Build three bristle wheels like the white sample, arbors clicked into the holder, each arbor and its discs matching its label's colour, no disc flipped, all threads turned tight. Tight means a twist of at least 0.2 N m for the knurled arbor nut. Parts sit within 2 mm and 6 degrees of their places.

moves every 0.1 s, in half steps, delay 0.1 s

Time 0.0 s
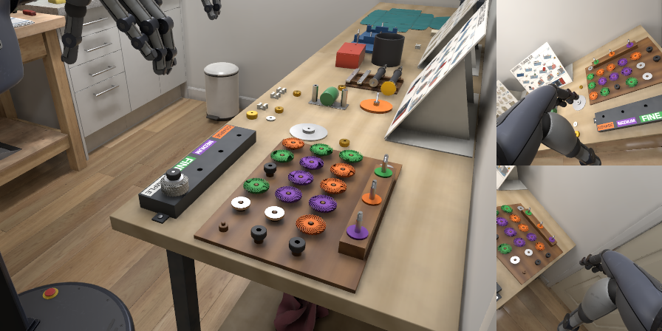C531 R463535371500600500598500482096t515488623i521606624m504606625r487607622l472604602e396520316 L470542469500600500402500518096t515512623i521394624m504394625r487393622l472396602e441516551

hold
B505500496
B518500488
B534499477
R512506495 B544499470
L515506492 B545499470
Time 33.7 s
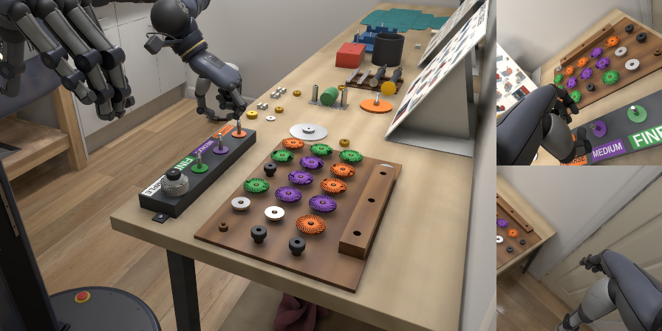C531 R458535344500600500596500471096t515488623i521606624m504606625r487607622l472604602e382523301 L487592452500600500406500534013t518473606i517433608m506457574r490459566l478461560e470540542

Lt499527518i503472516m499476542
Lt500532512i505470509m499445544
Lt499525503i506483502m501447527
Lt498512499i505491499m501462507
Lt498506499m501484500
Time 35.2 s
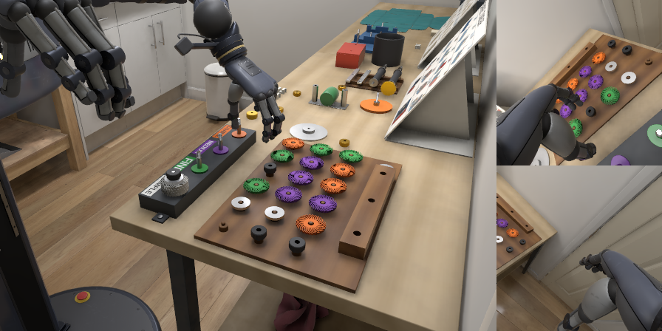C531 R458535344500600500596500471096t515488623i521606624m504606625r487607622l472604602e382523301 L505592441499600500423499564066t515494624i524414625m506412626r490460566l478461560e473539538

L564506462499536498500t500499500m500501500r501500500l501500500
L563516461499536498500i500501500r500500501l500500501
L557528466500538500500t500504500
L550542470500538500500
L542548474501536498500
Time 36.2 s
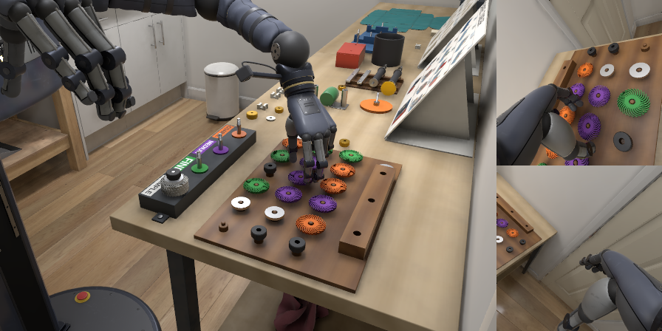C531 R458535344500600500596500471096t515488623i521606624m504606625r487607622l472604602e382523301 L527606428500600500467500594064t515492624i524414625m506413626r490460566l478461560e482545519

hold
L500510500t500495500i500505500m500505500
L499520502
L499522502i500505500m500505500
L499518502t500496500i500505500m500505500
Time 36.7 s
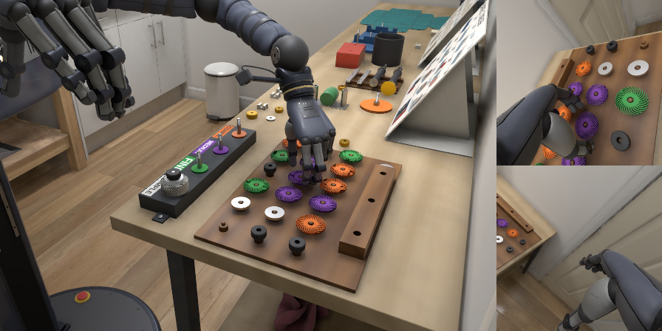C531 R458535344500600500596500471096t515488623i521606624m504606625r487607622l472604602e382523301 L527608428500600500467500594055t515488625i524418625m506418626r490460566l478461560e482546519

L500514500t500496500i500505500m500505500e502498494
L500510500t500496500i500505500m500506500e501496496
Lt500496500i500505500m500506500
Lt500496500i500505500m500506500
Lt500498500i500501500m500501500
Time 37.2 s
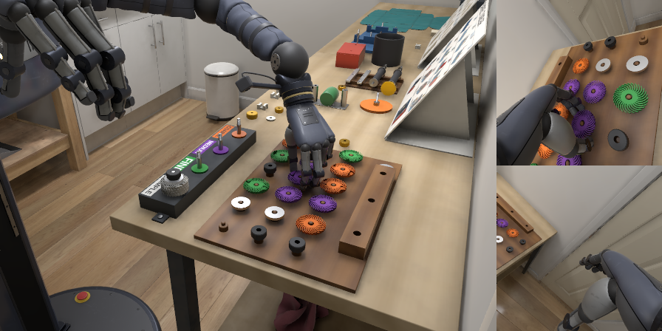C531 R458535344500600500596500471096t515488623i521606624m504606625r487607622l472604602e382523301 L527611428500600500467500594045t515485625i524425626m506425626r490460566l478461560e482546518

L499498502t501493499i500502499m500502499r500500498l500500498
L499494502t501490498i499503499m500503498r500500497l501500497
L500486500r500500497
L500478500t500491499i499506500m500505499r500500497l501499497
L498472499r500500497
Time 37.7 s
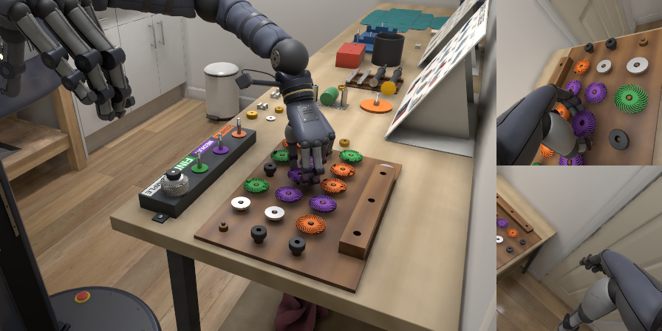C531 R458535344500600500596500471096t515488623i521606624m504606625r487607622l472604602e382523301 L527609428500600500467500594043t515483624i524425625m506425625r490460563l479461557e482546519

L498456501500498500500i500506499l501499498
L490438506500496500500i500505499r500499497l500500498
L466436520500494500500
L439448535500492500500r500499497l500500498
L419472546500492500500
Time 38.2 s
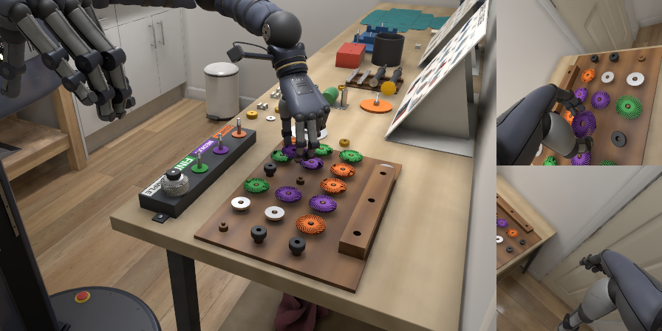C531 R458535344500600500596500471096t515488623i521606624m504606625r487607622l472604602e382523301 L522596431500600500463500593043t515484624i524426625m506426625r490459559l479460553e481540523

L411490552500492500500e462482568
L408502554501492502500r500499499l500499499
L411502552501492502500
L411502550499492502500
L416502547500492500500r499499499l500499499
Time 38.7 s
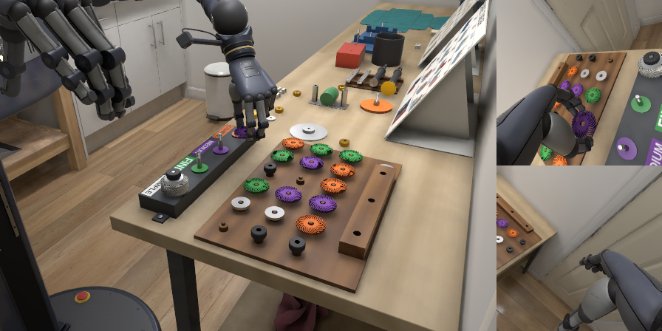C531 R458535344500600500596500471096t515488623i521606624m504606625r487607622l472604602e382523301 L498593444500600500456500590043t515484624i524426625m506426625r490458557l478459552e470536542

L437510534
L463516521501496502500
L485514508
hold
hold
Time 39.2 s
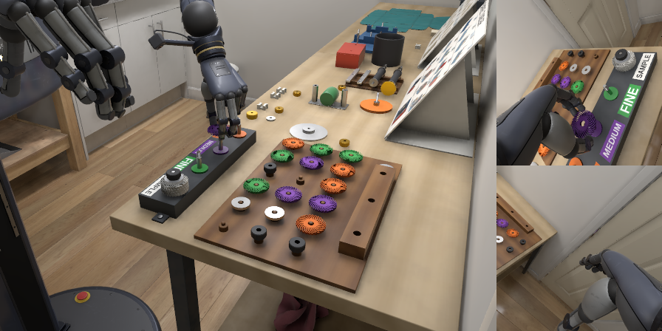C531 R458535344500600500596500471096t515488623i521606624m504606625r487607622l472604602e382523301 L486596451500600500452500588043t515484624i524426625m506426625r489457556l478458551e462537551

hold
L500502500
L502506501
L502512501
L502518501
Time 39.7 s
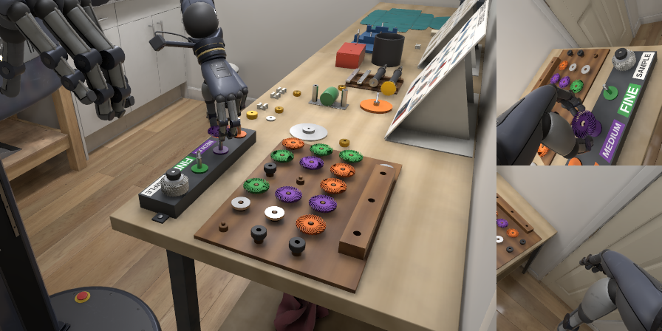C531 R458535344500600500596500471096t515488623i521606624m504606625r487607622l472604602e382523301 L487597451500600500452499588043t515484624i524426625m506426625r489457556l478458551e462538551

L500524500
L498528499
L500530500
L500532500
L500522500
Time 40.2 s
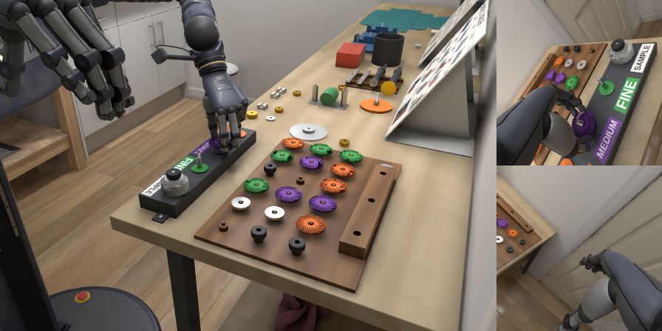C531 R458535344500600500596500471096t515488623i521606624m504606625r487607622l472604602e382523301 L487604451500600501452499588043t515484624i524426625m506426625r489457556l478458551e462540550

L500512500
hold
hold
hold
Lt500495500i499502500m500502500
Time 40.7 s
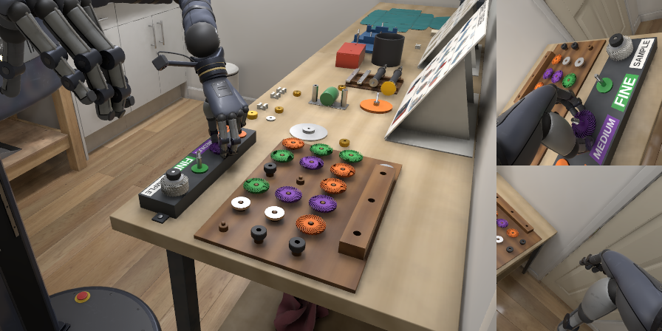C531 R458535344500600500596500471096t515488623i521606624m504606625r487607622l472604602e382523301 L487606451500600500452499588043t515484624i524426625m506426625r489457556l478458551e462542550

L499500502500502500500t500499500i500500501m500501500
Lt500501500i500498500m500499500
L500500500t500503500i500497500m500497500
L500496500t500504500i500496500m500496500
L500490500500498500500t500507500i500491500m500491500r500501502l500501501
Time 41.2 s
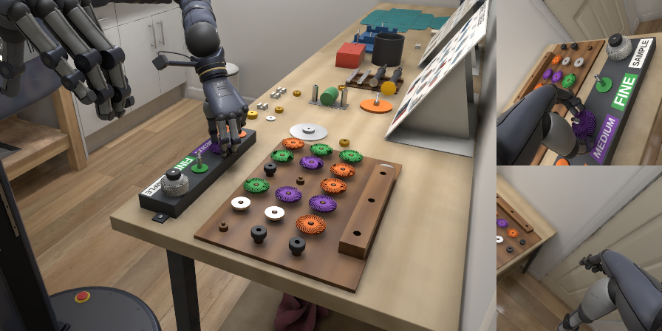C531 R458535344500600500596500471096t515488623i521606624m504606625r487607622l472604602e382523301 L487606451500600500453499588048t515486624i524423626m506424626r489457556l478458551e462541550

L500484500i500490500m500491500r501503503l501503503e499490504
L500478500i500493500r500502506l500501504e501482502
L500470500r500501504l501501503e499486502
L504462499r500500503l500499504e499488504
L524460494500506500500r500500502l501501504e507484498
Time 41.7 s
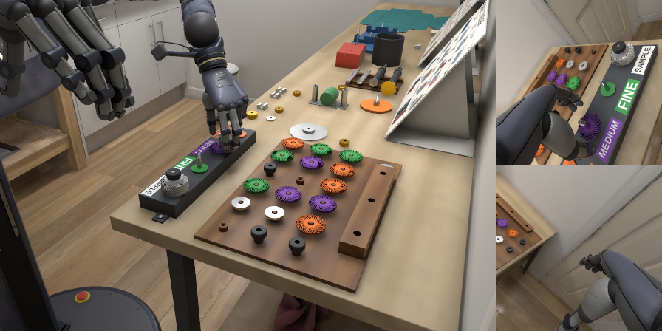C531 R458535344500600500596500471096t515488623i521606624m504606625r487607622l472604602e382523301 L487600451500600500452500588064t515493624i524413626m506414626r490460561l478460555e462539551

L548462490500510500500r500500502l501501504e516484488
L577474484500512500500r500500502e528490474
L595492480500514500500r500500502e538494461
L603500481500514500500r500500502
L603500481500514500500
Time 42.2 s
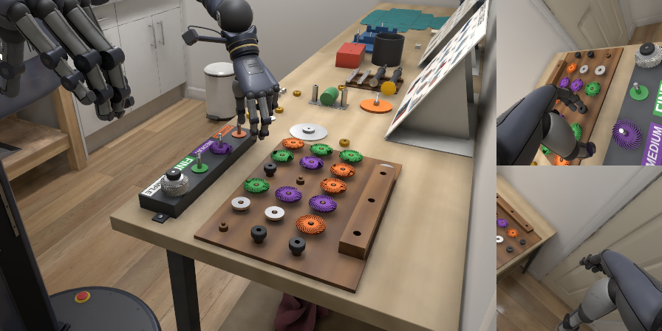C531 R458535344500600500596500471096t515488623i521606624m504606625r487607622l472604602e382523301 L505594448500600501462499592064t515493624i524413626m506414626r490460565l479461560e467536545

L598508482499514498500
L592518482499514498500
L577534486501512498500
L563544488500510500500
L545546494500508500500
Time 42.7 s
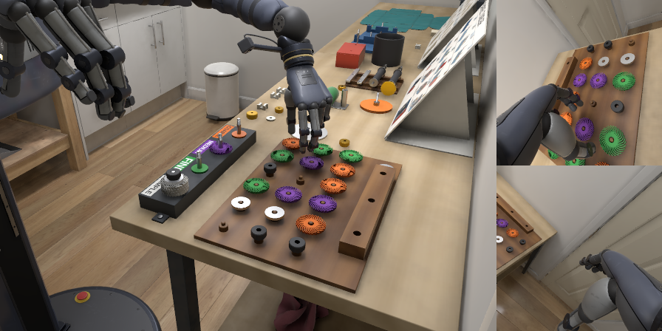C531 R458535344500600500596500471096t515488623i521606624m504606625r487607622l472604602e382523301 L528599443500600500473500596064t515493624i524413626m506414626r490460566l479461560e477540531

L530538496501506498500e512514470
L515522498
hold
hold
hold
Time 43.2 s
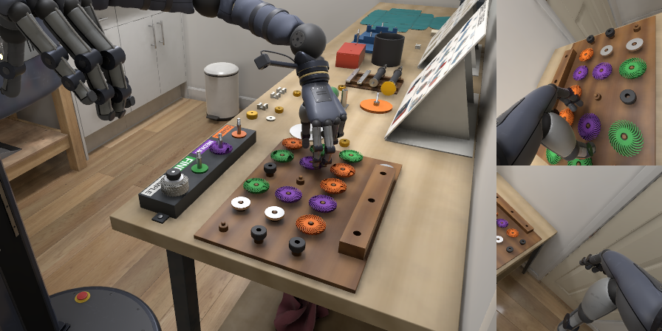C531 R458535344500600500596500471096t515488623i521606624m504606625r487607622l472604602e382523301 L534605442500600500477500597064t515493624i524413626m506414626r490460566l479461560e480544524

L499510502t500496500i500501500m500504500
L499520502t500495500i500502500m500505500
L498522501m500505500
L498518501t500496500i500502500m500506500
L499514502500502500500t500496500i500503500m500506500
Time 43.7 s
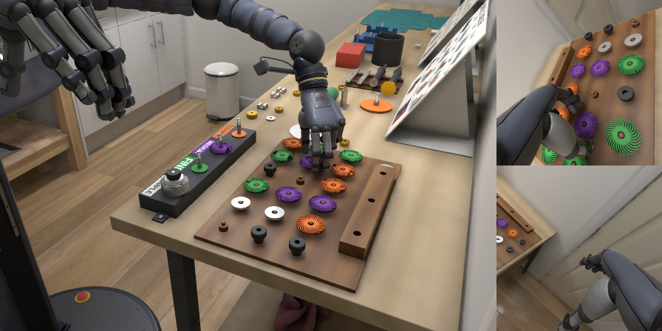C531 R458535344500600500596500471096t515488623i521606624m504606625r487607622l472604602e382523301 L534609442500600500476500597056t515488624i524415626m506419626r490460566l479461560e480545524

L500508500t500496500m500506500
Lt500496500i500503500m500506500
Lt500496500i500504500m500506500
Lt500501500i500504499m500500499
Li500505499m500500499
L499494502i500505500
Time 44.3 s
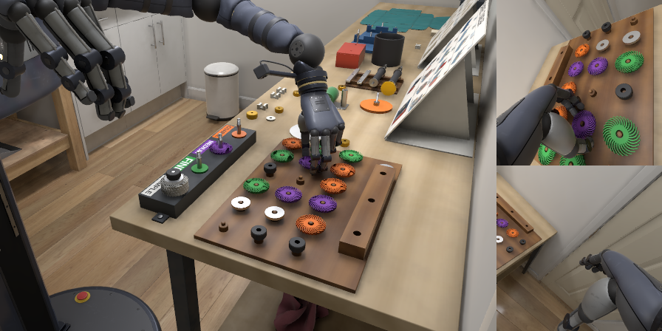C531 R458535344500600500596500471096t515488623i521606624m504606625r487607622l472604602e382523301 L534610442500600500477500597047t515486625i524421626m506426626r490460566l479461560e479546524

L500486500i500505500
L500478500i500505500
L499472502500498500500i500505500
L498454501500494500500i500505500
L489436501500490500500i500505500
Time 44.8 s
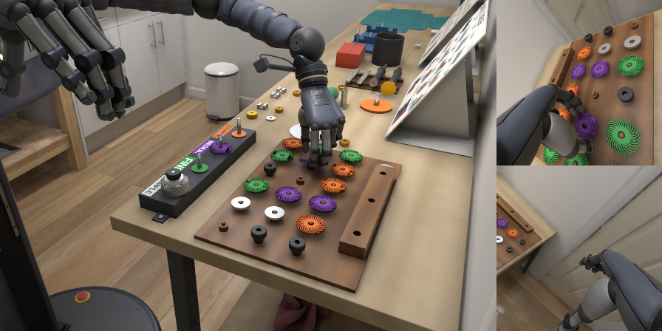C531 R458535344500600500596500471096t515488623i521606624m504606625r487607622l472604602e382523301 L534606442500600500477500597044t515486625i524428625m506426625r490460566l479461560e479544524

L459436507500488500500i500505500
L425450515500486500500i500505500e474462557
L403474519500484500500i500505500e463470567
L397490519500482500500i500505500e460482562
L393500518499482502500i500505500e460490555
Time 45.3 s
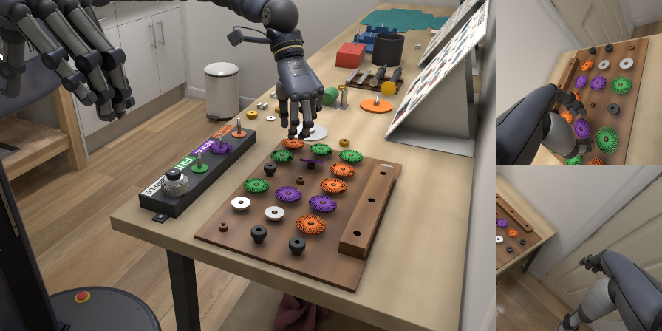C531 R458535344500600500596500471096t515488623i521606624m504606625r487607622l472604602e382523301 L520593445501600500465500594040t515486625i524436625m506426625r490460566l479461560e474536536

L393502518499484502500i500506500
L395502519499484502500i500506500
L402502518499486502500i500506500
L426510513499488502500i500506500
L455516506499492502500t500494500i499502499m500502500
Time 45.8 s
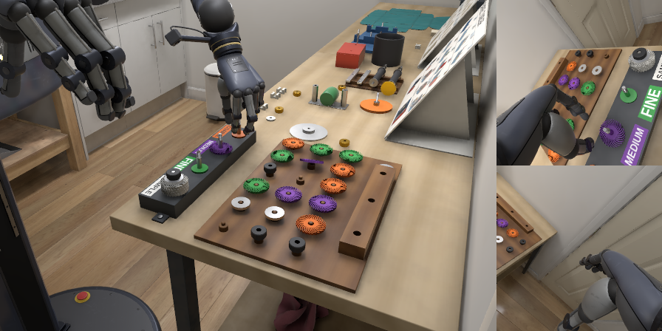C531 R458535344500600500596500471096t515488623i521606624m504606625r487607622l472604602e382523301 L493593450501600500452500588036t515486625i524445626m506426625r490460566l479461560e464535550

L481514503t500489499i499503498m500505499r500499498l500499498
L496506501502498501500t500492500i500502500m500505500r500500501l500499500
Lt500494500m500505500r500500501
Lt500495500m500504500l500500501
Lt500494500m500505500
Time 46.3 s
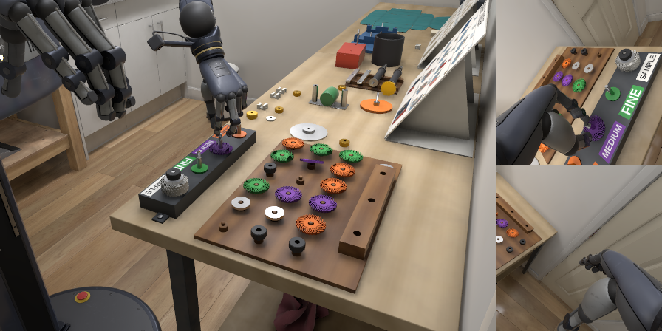C531 R458535344500600500596500471096t515488623i521606624m504606625r487607622l472604602e382523301 L487596451500600500448500585021t515477624i524449626m506431625r490460566l479460559e462537551

Lt500494500m500504500
Lt500495500m500504500
Lt500495500m500504500
Lt500495500m500504500
Lt500495500m500504500
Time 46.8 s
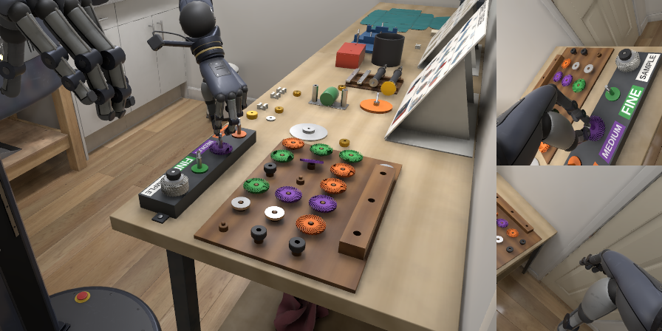C531 R458535344500600500596500471096t515488623i521606624m504606625r487607622l472604602e382523301 L487596451500600500448500585009t515468624i524450626m506438625r490460566l478461560e462537551

Lt500495500m500505500
Li500499500
Lt499505502i501489503m500507496
Lt499523503i501472504m499514481
Lt499537501i496460501m499515463
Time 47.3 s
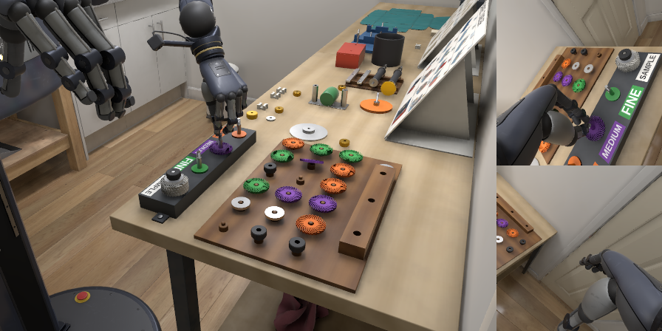C531 R458535344500600500596500471096t515488623i521606624m504606625r487607622l472604602e382523301 L487596451500600500448500585003t515464625i524447626m506445624r490460566l478461560e462537551

Lt501537498i492460496m500507459
Lt501528495i494475496m501498471
Li494482495
Lt500507498i497490497
hold
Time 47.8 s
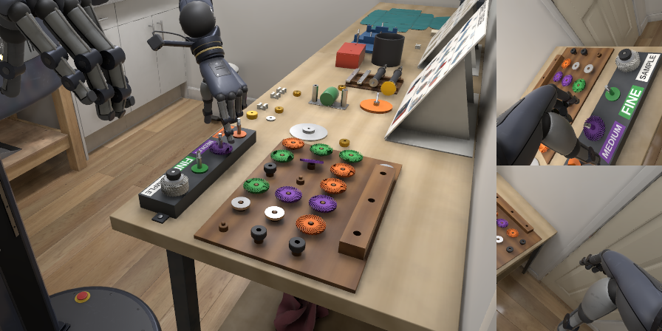C531 R458535344500600500596500471096t515488623i521606624m504606625r487607622l472604602e382523301 L487596451500600500448500585066t516509624i517401626m506457575r490460566l478461560e462537551

hold
L521500498495490503500t500496501i500501500
L543500493492478508500t500485501i500510501
L558500491489472511500t500485500i500513501
L565500491487468511500t500488496i500515495e514498485
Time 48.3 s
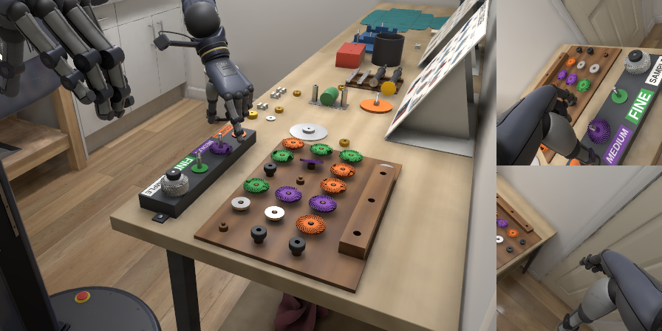C531 R458535344500600500596500471096t515488623i521606624m504606625r487607622l472604602e382523301 L491596450497600497442501581064t515506624i515399625m506456574r490460566l478461560e463537550

L567500491487466511500t500491492i500513489e514502485
L567500491487466511500t500496494i500506493e515506483
L565500491487468511500t499497495i499502495
L565500491487468511500t500498499i500501500
L565502491487466511500t500494498i500505499m500500498r500500498l501500498
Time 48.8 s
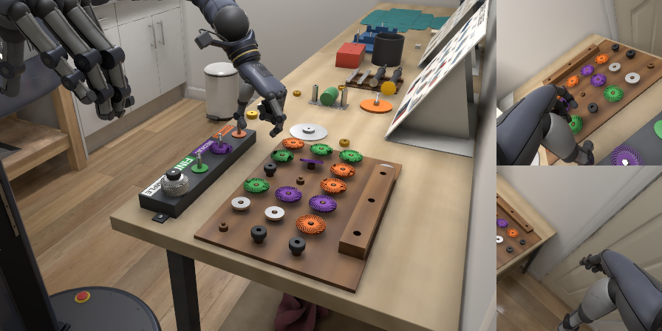C531 R458535344500600500596500471096t515488623i521606624m504606625r487607622l472604602e382523301 L508596447489598483420502560039t515491617i515417616m506456574r490460566l478461560e467538546

L565506491489466511500t500498499i500501500m500500499r500500499l501500500
L563512490489468511500t500496498i500503499m500500499r500500499l500500499
L560520492487466511500t500496499i500504499m500500497r500500497l500500497
L555532495487466511500l500500497
L549540495487468509500t500504499i500496500m500500502r500500502l500500502
